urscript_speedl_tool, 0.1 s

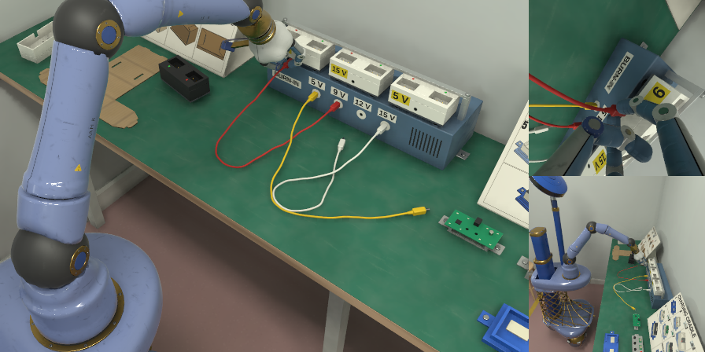R 38 752 1072, 34 82 46, 49 -57 66, 18, tips 0 28 102, 11 2 142, -11 1 142. Base. Camera 877, -1 72 70, 100 1 0

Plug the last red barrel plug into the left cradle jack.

speedl(in_tool([0.004, 0.009, 0.006, 0.00, 0.00, 0.00]), a=5)
rq_move(230)
set_thumb([0.000, 0.000, 0.000])
set_index([0.000, 0.000, 0.000])
set_middle([0.000, 0.000, 0.000])
set_base([0.000, 0.000, 0.00])
